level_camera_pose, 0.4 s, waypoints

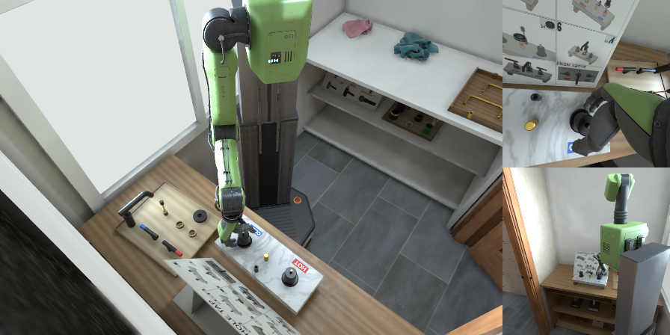R -63 1035 511, 51 84 17, -81 54 -24, 66, tips 15 6 124, 24 87 125, 6 88 125, -10 40 66. Camera 1160, -3 79 62, 100 3 0
R484759378551584517419554476066t500500500i500500500m500500500r500500500

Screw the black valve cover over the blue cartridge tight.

R485759377519586548466552421066r500500499
